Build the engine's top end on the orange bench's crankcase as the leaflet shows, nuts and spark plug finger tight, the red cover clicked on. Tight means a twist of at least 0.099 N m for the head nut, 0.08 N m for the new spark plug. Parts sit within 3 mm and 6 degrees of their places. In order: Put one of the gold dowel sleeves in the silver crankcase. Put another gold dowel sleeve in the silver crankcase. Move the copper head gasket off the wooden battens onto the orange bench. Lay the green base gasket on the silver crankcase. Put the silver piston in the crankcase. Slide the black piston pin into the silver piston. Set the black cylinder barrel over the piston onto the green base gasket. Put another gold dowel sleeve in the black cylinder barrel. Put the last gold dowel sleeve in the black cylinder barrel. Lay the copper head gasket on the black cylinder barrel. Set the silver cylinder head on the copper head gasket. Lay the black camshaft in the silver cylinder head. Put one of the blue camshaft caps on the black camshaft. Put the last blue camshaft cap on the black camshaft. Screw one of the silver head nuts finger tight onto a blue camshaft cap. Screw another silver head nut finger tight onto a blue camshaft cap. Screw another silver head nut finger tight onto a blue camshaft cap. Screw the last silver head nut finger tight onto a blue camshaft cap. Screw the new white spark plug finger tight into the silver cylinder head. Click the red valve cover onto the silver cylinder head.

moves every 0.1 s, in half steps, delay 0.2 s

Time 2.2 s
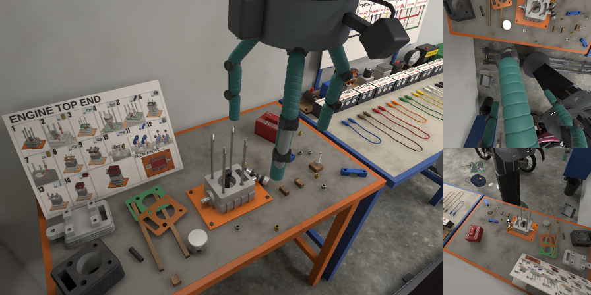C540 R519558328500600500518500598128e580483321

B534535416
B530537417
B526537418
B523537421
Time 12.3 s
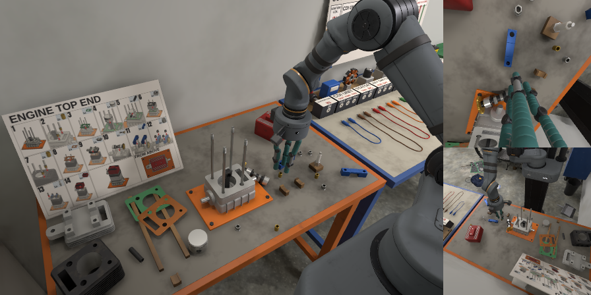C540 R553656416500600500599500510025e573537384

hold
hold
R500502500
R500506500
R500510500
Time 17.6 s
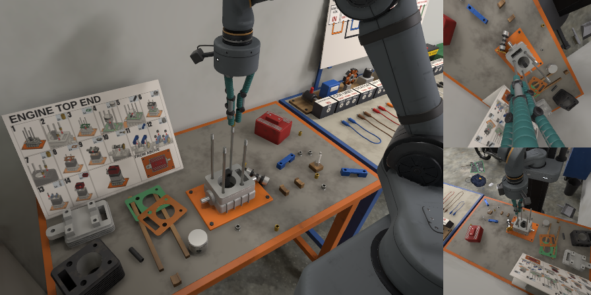C540 R511603403500600500558500418010e557519368

R501508498
hold
hold
R500500500
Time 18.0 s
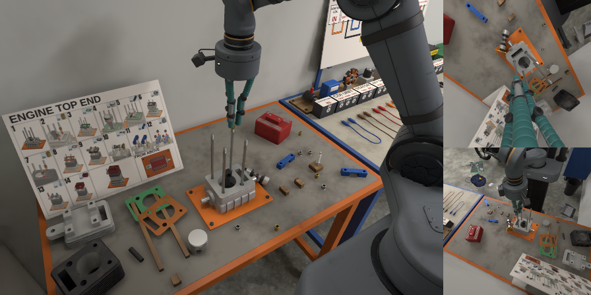C540 R511606403499600501558501418010e557519368

hold
R500502500
R500514500
R500530500
R500554500
R500572500
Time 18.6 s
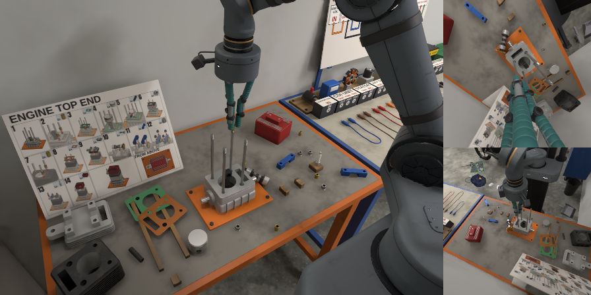C540 R511608403499600501557501418010e557519368

R500584500498500499500
R500588500
R500586500
R500580500
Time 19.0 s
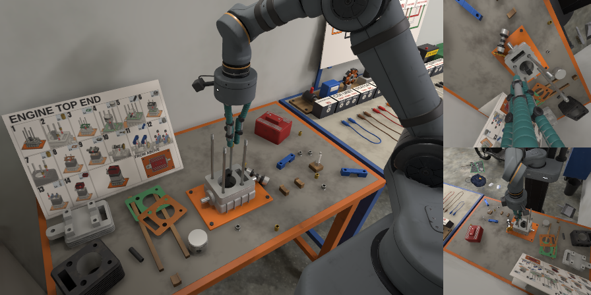C540 R511621403500600500557500418010e554524371

R501564498
R500548500
R503530499
R500516500
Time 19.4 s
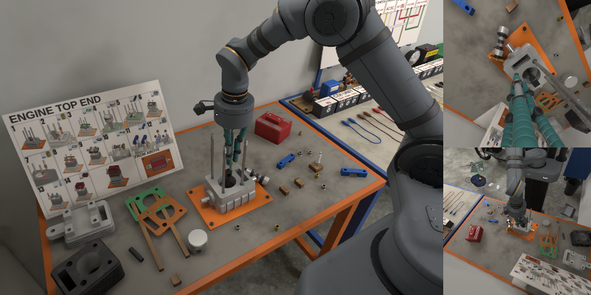C540 R511639403500600500557500418010e550531374

R500508500
hold
hold
hold
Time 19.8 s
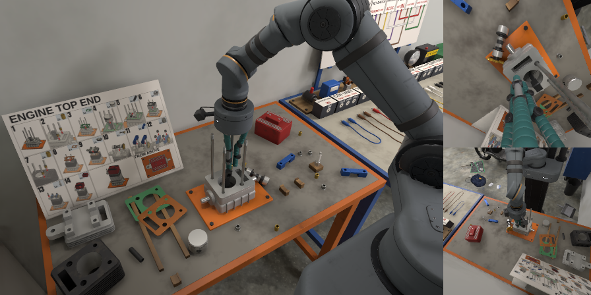C540 R511643403500600500557500418010e549533375

R500498500501500498514
R500500500501500498509
R500500500
hold
hold
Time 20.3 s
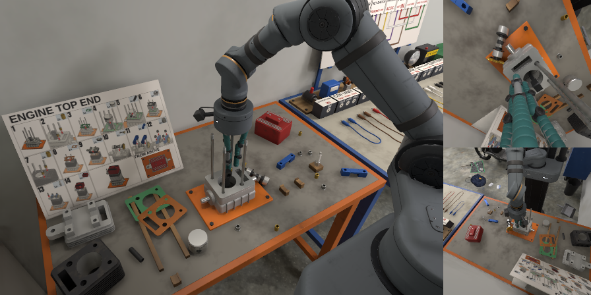C540 R511643403500600500558500418019e548533375

hold
R500492500499500502506
R500480500
R502458501
R500436500e521474485
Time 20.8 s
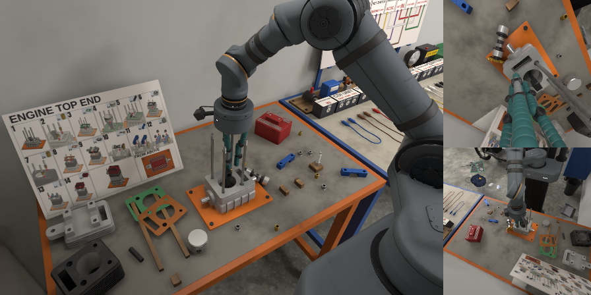C540 R511642403500600500557500418021e549533375

R500414500
R500402500
R500398500
R502400501
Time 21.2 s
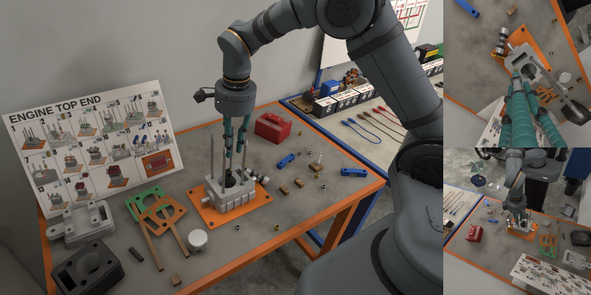C540 R512626403499600500557501418025e553527372

R516410502
R533426505
R553462509
R570500514
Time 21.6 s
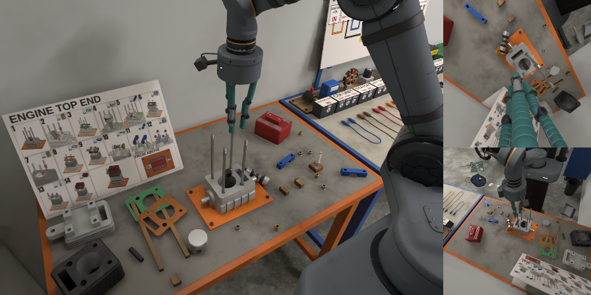C540 R514606404499600500558501418025e558519368

R578536515
R579556513
R577568512
R575570512
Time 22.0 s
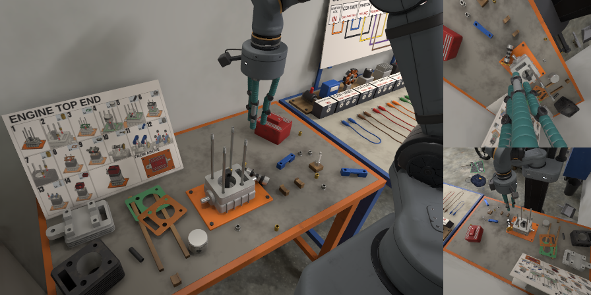C540 R528608406499600500557500418025e567516367

R574568514
R574568514e538522513
R577568512e537522515
R577568512
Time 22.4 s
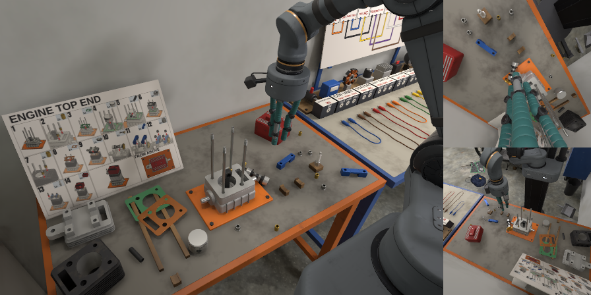C540 R545623409500600500558500418025e575518369

R574566514
R574568514
R577568512502500501500
R575568512
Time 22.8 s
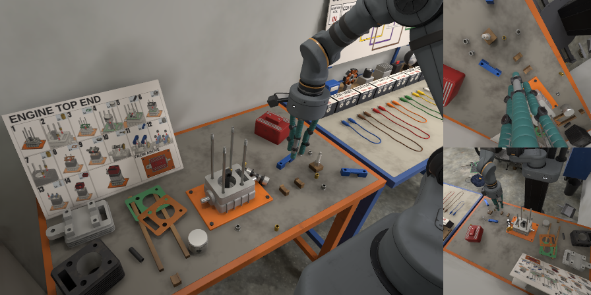C540 R561638411500600499558500418025e582523374

R573564513
R566560512
R551546508
R533528505
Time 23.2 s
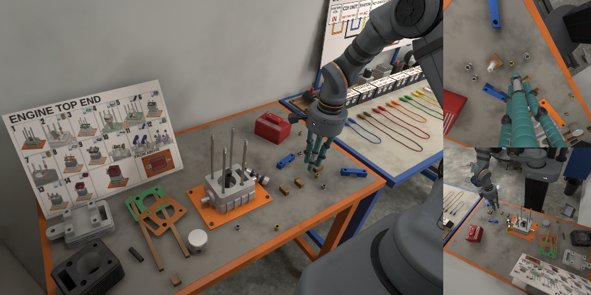C540 R577652414499600500558500418025e589530381

R516512502
hold
hold
hold
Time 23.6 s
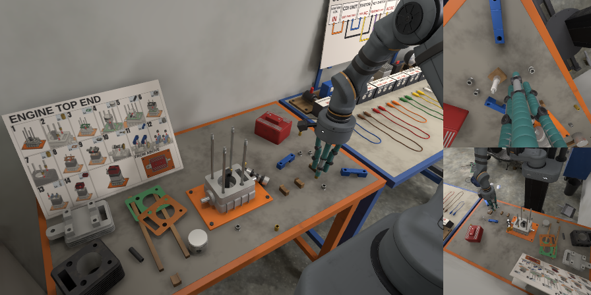C540 R583658415499600500558501418025e593535384

R499502502
R498506504
R500510504501500498500
R500510506
R498510504
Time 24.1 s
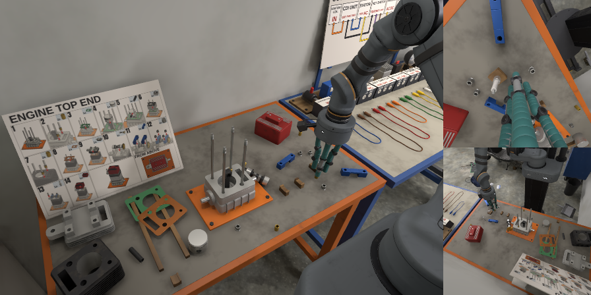C540 R583659415499600500558501418025e593535385

R499512502
R500512500
R500510500
R500510500
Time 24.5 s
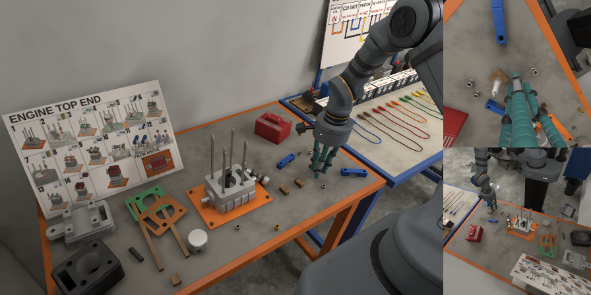C540 R583661416500600500558500418025e592537386

R500512500
R500510500
hold
hold
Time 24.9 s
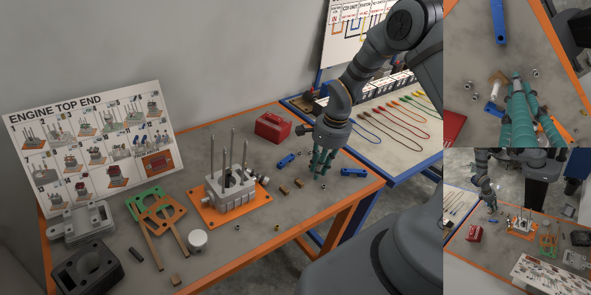C540 R583663416500600501558500418025e592539387

hold
R500500500500500500475
hold
hold
hold
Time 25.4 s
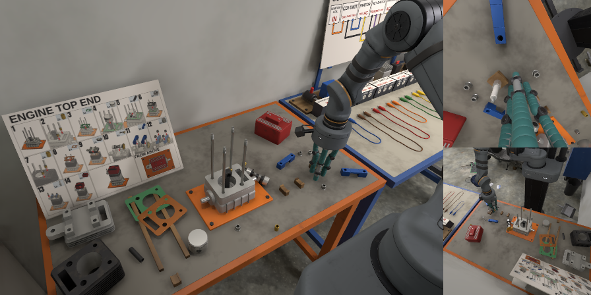C540 R583664416500600501558500418025e592539387

hold
hold
hold
hold
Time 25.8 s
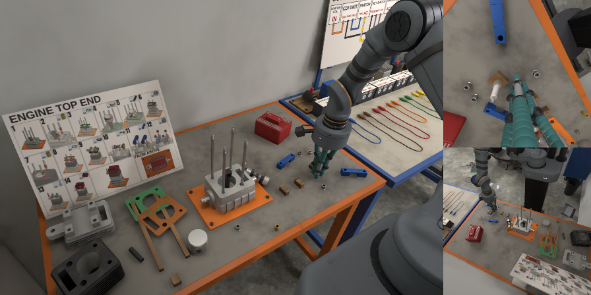C540 R583664416500600501558500418011e592539387

hold
hold
R500484500
R498466499500498500500
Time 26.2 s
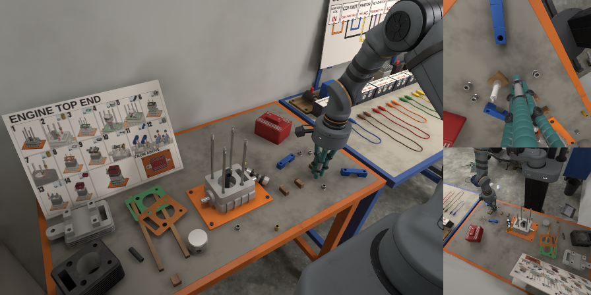C540 R583664416500600501558500418010e592539387

R493444495500494500500
R483430493500490500500e503456460
R465426485498480499500
R449428477498470499500
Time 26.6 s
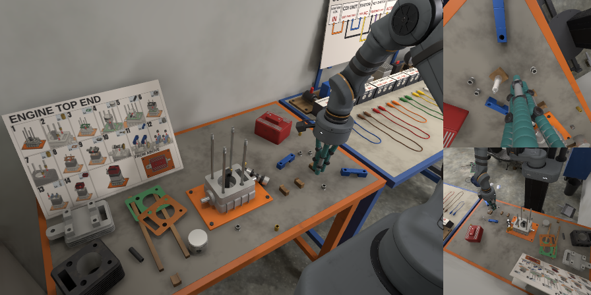C540 R583657415500600501559501419010e593534384

R437432474498464499500
R432432472498460499500
R430434471498460499500
R430434471498460499500
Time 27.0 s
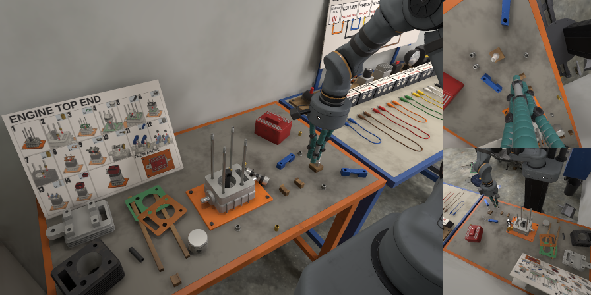C540 R573641411500600501574501433010e589524374

R432434472498458499500
R430434471497458501500
R430434471497460501500
R430434471498460499500
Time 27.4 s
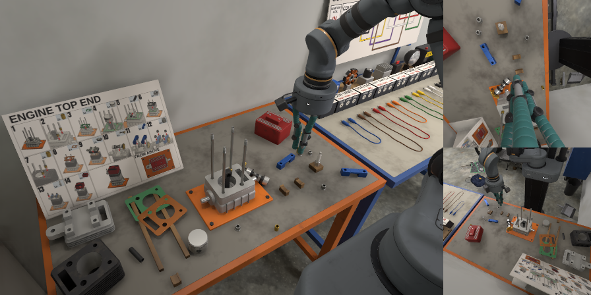C540 R558627405500600501591500458010e584517366

R430434471498458499500
R430436471498458499500
R428438470500458500500
R427446472500458500500
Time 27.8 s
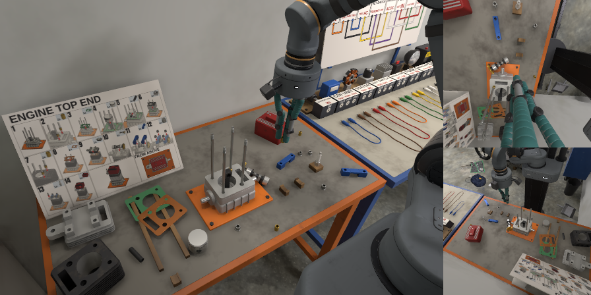C540 R543612399500600501599500487010e580513360

R426466469498458499500
R430488471498460499500
R444506479500468500500
R464512487499478502500
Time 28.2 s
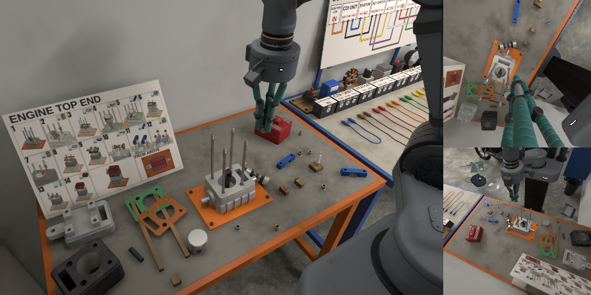C540 R528601393500600500598500518010e573512358

R483508493
hold
hold
hold
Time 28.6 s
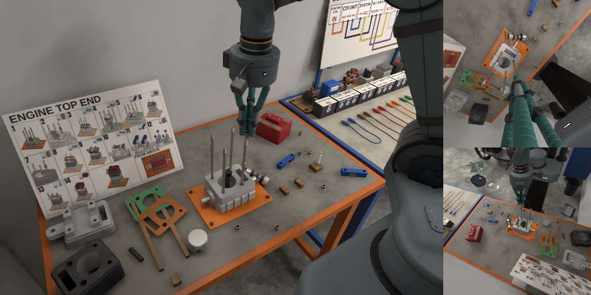C540 R519602390500600500594500534010e567513359

R500502500
R500506500
R500510500
R500512500
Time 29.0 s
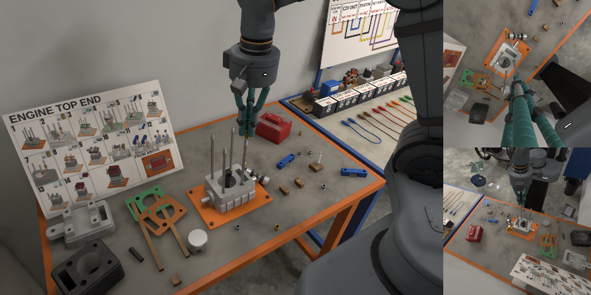C540 R519602390499600500594501534010e567513359

R500512500
R500510500500498500500
R500508500
hold
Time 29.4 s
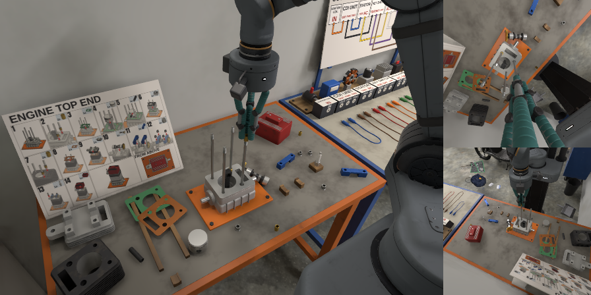C540 R519605390499600500594501534010e566513359

hold
hold
R500512500
R500530500
R500554500e489520511
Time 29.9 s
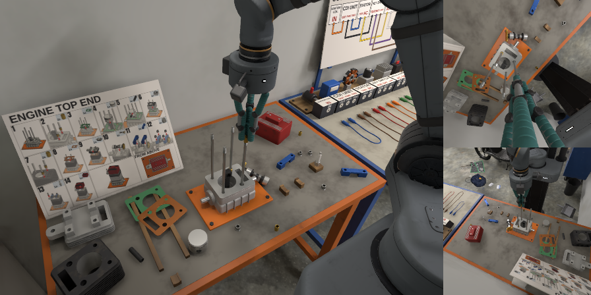C540 R519606390500600500594501535010e566513359

R500572500500502500500e486528514
R500584500
R500588500
R500586500
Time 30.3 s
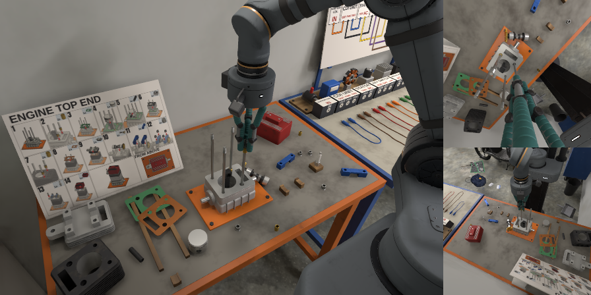C540 R519617390500600500594500535010e563517361

R500578500
R502562501
R500546500
R500530500
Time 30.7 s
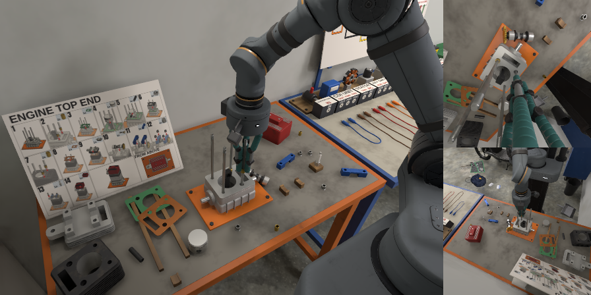C540 R519635390500600500594500534010e557524365

R500518500
hold
hold
hold
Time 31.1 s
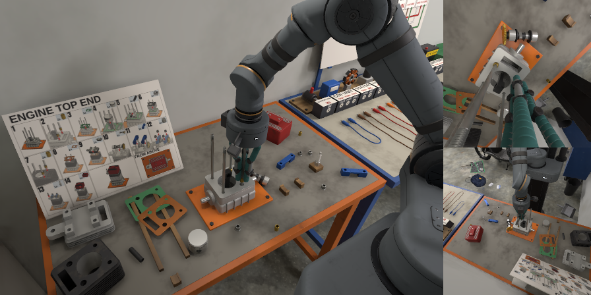C540 R519643390500600500594500534010e555528367

R500500500500500500515
R500500500500500500509
hold
hold
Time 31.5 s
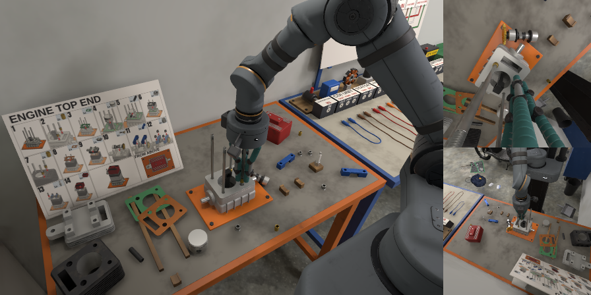C540 R519643390500600500594500534012e555528367

hold
hold
R500492500500500500526
R500478500
R500454500
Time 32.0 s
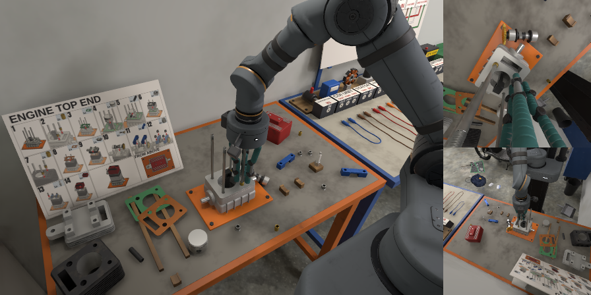C540 R519643390500600500594500534019e555528367

R500432500
R500410500
R500398500
R498392499499502497500
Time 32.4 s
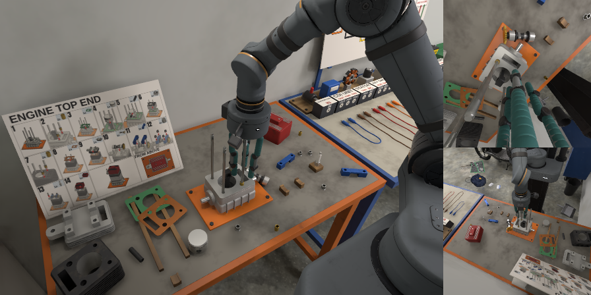C540 R519635390499600500594501534037e558523365

R493396497499504497500
R474410489499514497500
R456428482501528498500
R431456469501544498500
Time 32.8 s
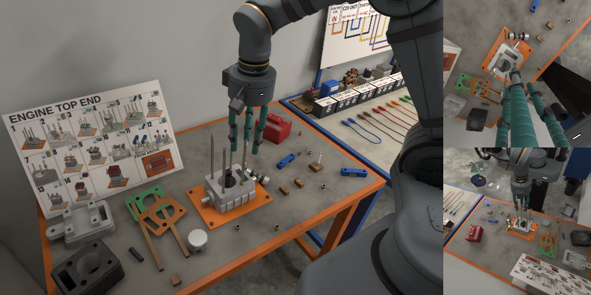C540 R519611390499600500594501533045e565515360

R411480459499556497500
R407504457499560497500e428524496
R413522460500556500500e432530496
R431548467502546501500
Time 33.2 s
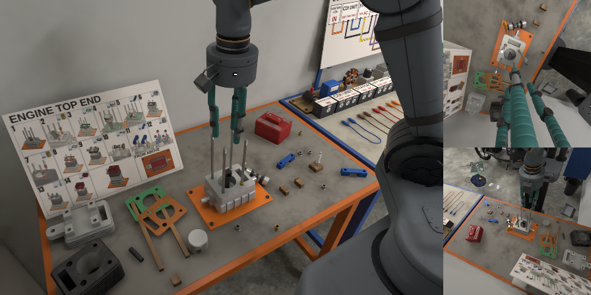C540 R505600384500600500600500504045e556514358

R446570473502534501500
R456592480501526503500
R464602483501522503500
R468604484499522502500
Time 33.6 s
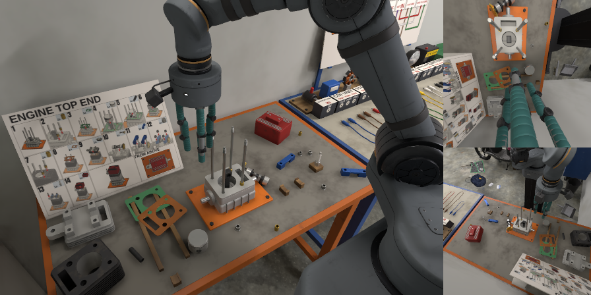C540 R490609377501600500595499469045e542521358

R468604484499522502500
R465604485501520503500
R466604484501520503500
R468600484501520503500
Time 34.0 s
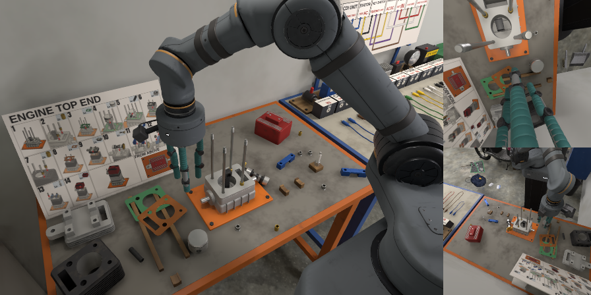C540 R482631373502600500588498453045e531531358

R470592488501518503500
R478570491500514504500e477552499
R487548495500510504500
R494522498
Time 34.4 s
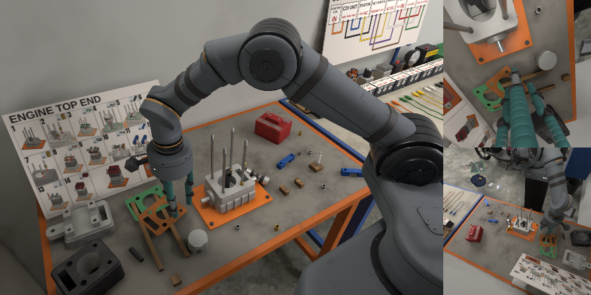C540 R476650371502600500581499442045e520544358

hold
hold
hold
R502502501
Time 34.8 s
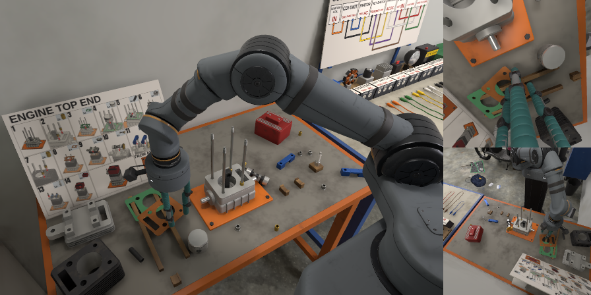C540 R473658369500600500577500437045e519549358

R502506501
R500510500
R500512500
R500512500
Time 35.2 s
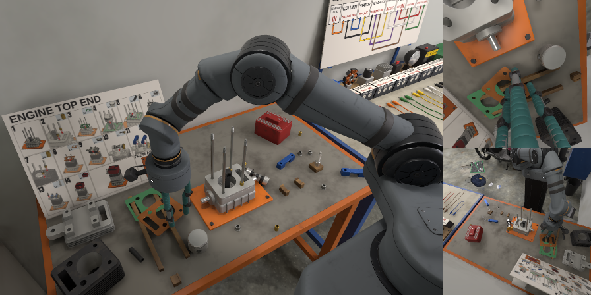C540 R473659370500600500578500437045e519550358

R500512500
R499510502
R499510502
R500512500
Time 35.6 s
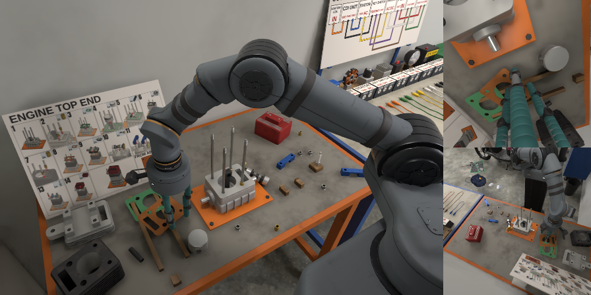C540 R473661370500600500578500437045e518551358

R500512500
R500508500
R500500500
hold
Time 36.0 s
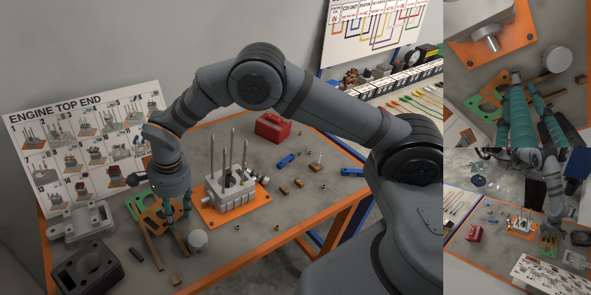C540 R473663370500600500578500437045e518553359

hold
hold
hold
hold
